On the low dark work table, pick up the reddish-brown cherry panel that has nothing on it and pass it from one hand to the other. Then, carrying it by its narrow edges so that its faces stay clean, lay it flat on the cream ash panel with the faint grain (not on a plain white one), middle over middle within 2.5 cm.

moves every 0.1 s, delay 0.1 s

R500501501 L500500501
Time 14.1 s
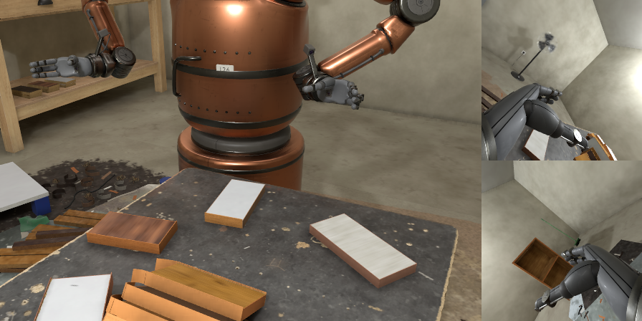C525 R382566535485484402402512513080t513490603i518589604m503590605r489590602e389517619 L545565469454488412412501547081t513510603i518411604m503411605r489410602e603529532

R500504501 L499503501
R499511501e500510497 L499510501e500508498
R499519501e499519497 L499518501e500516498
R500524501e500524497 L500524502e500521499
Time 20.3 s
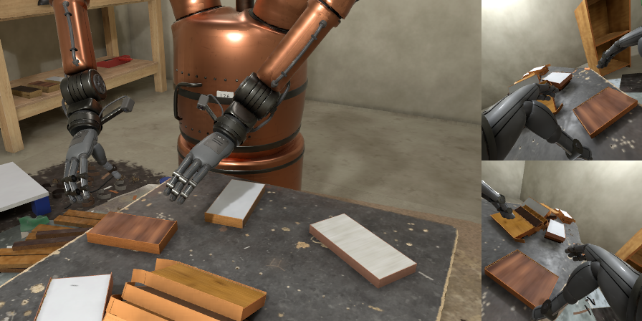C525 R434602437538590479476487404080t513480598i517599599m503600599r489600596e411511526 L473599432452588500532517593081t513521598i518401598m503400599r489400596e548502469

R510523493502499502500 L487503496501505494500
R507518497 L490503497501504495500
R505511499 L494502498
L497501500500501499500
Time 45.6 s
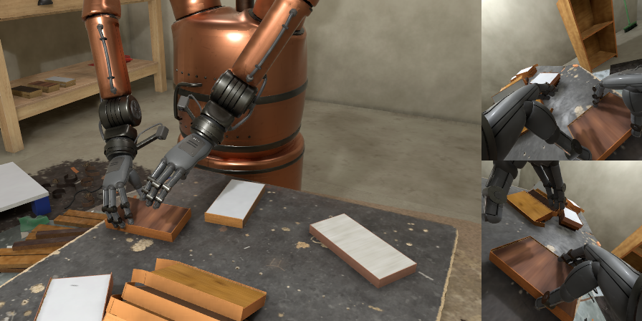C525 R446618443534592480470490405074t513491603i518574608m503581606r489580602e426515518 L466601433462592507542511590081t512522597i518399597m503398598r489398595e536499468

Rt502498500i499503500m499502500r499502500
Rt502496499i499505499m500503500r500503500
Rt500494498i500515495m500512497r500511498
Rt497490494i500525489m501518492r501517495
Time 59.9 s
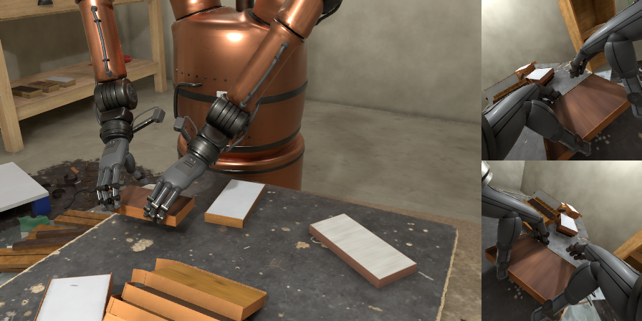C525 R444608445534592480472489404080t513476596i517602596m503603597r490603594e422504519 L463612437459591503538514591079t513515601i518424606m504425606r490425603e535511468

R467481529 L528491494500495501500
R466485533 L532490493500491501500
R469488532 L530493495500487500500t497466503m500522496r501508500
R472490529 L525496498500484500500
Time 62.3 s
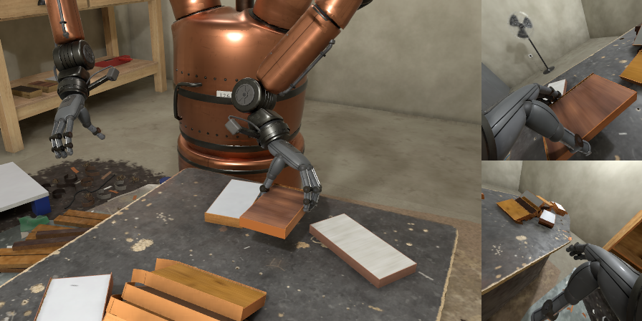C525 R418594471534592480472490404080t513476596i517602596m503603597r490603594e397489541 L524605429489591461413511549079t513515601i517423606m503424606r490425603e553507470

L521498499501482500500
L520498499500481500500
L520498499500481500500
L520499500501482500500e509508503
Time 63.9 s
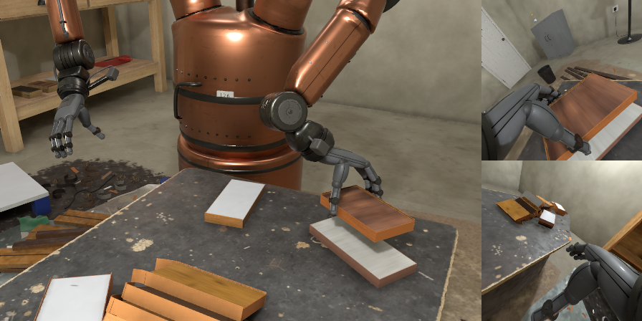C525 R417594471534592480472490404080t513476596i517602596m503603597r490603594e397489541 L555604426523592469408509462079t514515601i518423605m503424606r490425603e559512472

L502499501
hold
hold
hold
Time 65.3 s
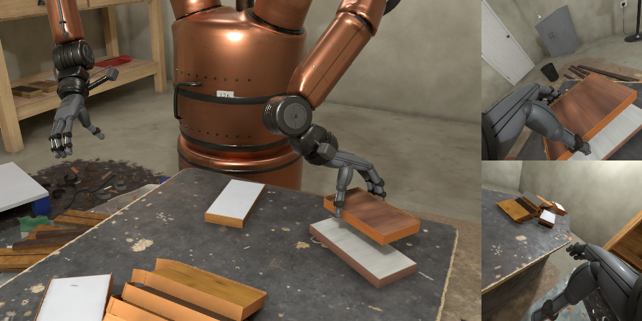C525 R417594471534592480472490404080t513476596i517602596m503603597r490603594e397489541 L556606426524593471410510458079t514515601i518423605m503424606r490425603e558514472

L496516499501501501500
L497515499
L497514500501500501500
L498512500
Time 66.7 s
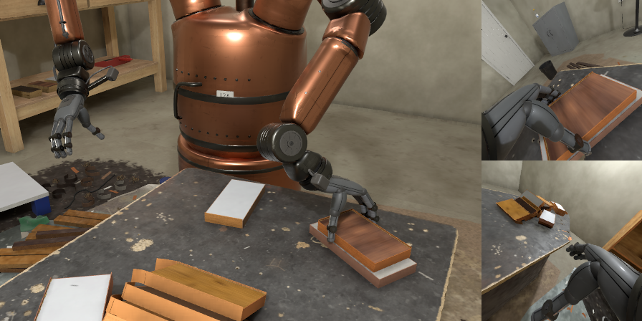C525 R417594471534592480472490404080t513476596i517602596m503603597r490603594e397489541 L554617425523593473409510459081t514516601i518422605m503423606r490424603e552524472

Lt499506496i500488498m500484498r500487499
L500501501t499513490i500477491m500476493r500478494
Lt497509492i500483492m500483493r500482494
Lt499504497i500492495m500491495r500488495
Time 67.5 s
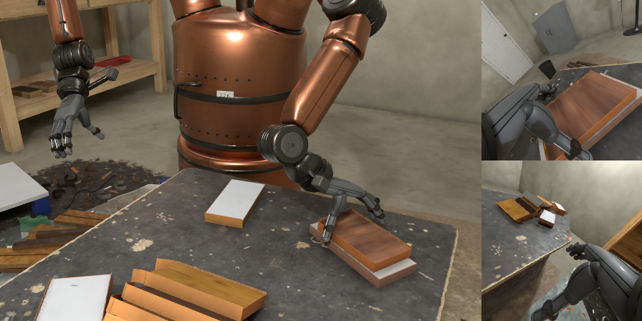C525 R417594471534592480472490404080t513476596i517602596m503603597r490603594e397489541 L554617424522594473409509459081t513523596i518402599m503400599r489399596e552524472

hold
hold
L499489503
L499476505e511486499
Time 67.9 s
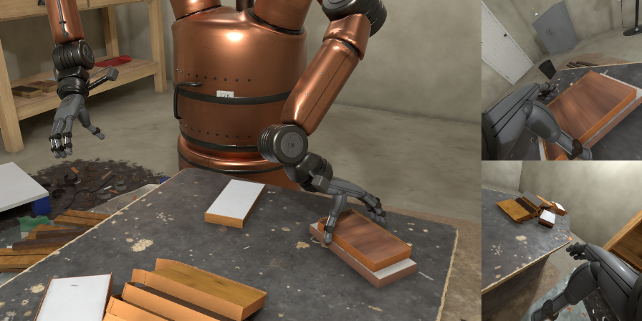C525 R417594471534592480472490404080t513476596i517602596m503603597r490603594e397489541 L554617424522594473409509459081t513521598i518401598m503400599r489399596e552524472

L499466511e518477500
L497463518
L496465525
L496469528
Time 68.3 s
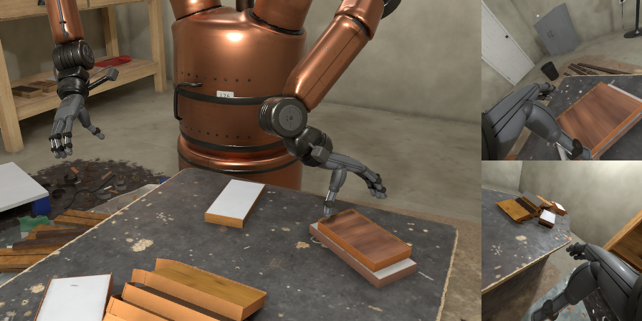C525 R417594471534592480472490404080t513476596i517602596m503603597r490603594e397489541 L553604429522594472409509459081t513521598i518401598m503400599r489399596e559513472

L497475526
L497480521
L497485516
L498490512
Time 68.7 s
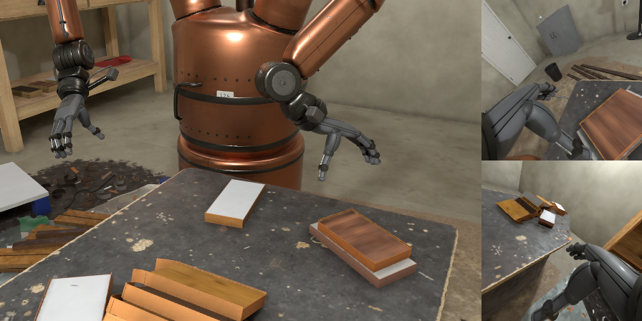C525 R417594471534592480472490404080t513476596i517602596m503603597r490603594e397489541 L552593439522594472409509459081t513521598i518401598m503400599r489399596e564502473

L499495507
L499498503
hold
hold
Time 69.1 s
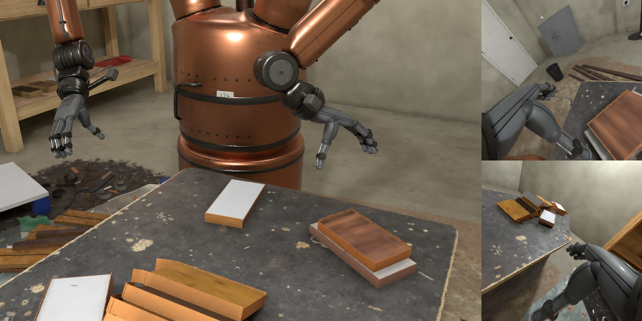C525 R417594471534592480472490404080t513476596i517602596m503603597r490603594e397489541 L551590442522594472409509458081t513521598i518401598m503400599r489399596e565500474

hold
hold
hold
hold
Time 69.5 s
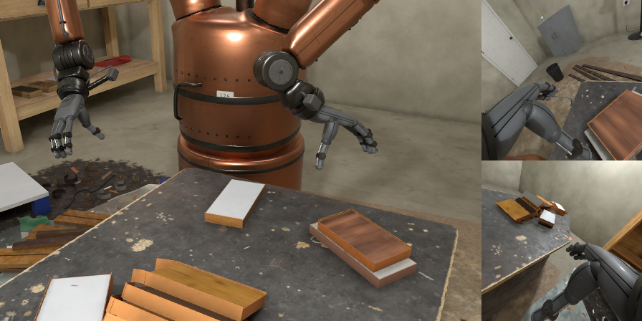C525 R417594471534592480472490404080t513476596i517602596m503603597r490603594e397489541 L551590442522594473409509458081t513521598i518401598m503400599r489399596e565500474

hold
hold
hold
hold
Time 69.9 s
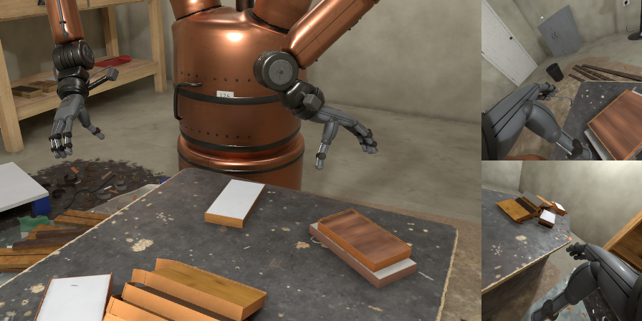C525 R417594471534592480472490404080t513476596i517602596m503603597r490603594e397489541 L551590442522594473409509458081t513521598i518401598m503400599r489399596e565500474

done
